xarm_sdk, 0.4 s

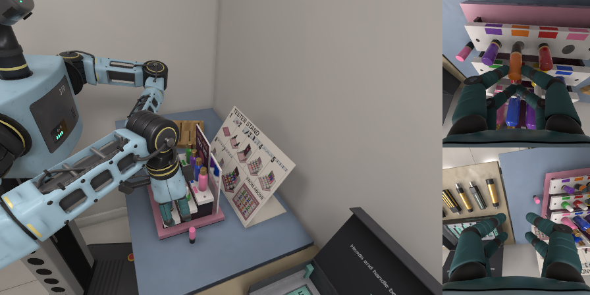R 453 -271 311, 15 3 -99, -20 98 0, 30, tips 18 -23 131, 19 23 131, -19 23 131, -19 -23 131. L 402 -17 141, 45 3 -89, -30 95 -12, 14, tips 19 14 130, 19 -17 131, -19 -5 130, -19 5 130. Base. Camera 490 -622 767, 11 78 -61, 99 -9 7
right.set_servo_cartesian([452.7, -270.9, 310.5, -179.9, 8.6, -168.6])
right.set_gripper_position(230)
right.move_thumb(18.1, -23.4, 130.6)
right.move_index(18.6, 23.0, 131.1)
right.move_middle(-18.6, 23.2, 130.6)
right.move_ring(-18.6, -23.1, 130.9)
left.set_servo_cartesian([402.2, -17.0, 140.6, -172.5, 25.5, -159.4])
left.set_gripper_position(110)
left.move_thumb(19.0, 13.5, 130.0)
left.move_index(18.6, -17.1, 130.6)
left.move_middle(-18.6, -5.0, 129.9)
left.move_ring(-18.6, 5.3, 130.0)
base.move(0.0, 0.0, 0.0)

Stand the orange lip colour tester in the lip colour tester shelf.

right.set_servo_cartesian([452.8, -270.9, 310.5, -179.9, 8.6, -168.6])
right.set_gripper_position(228)
right.move_thumb(18.1, -23.4, 130.5)
right.move_index(18.6, 22.6, 131.0)
right.move_middle(-18.6, 23.3, 130.6)
right.move_ring(-18.6, -23.2, 130.9)
left.set_servo_cartesian([402.7, -15.3, 140.4, -172.5, 25.5, -159.4])
left.set_gripper_position(2)
left.move_thumb(18.9, -0.6, 124.0)
left.move_index(18.6, 8.8, 117.6)
left.move_middle(-18.6, 16.9, 116.5)
left.move_ring(-18.6, -16.8, 116.6)
base.move(0.1, 0.0, 0.0)
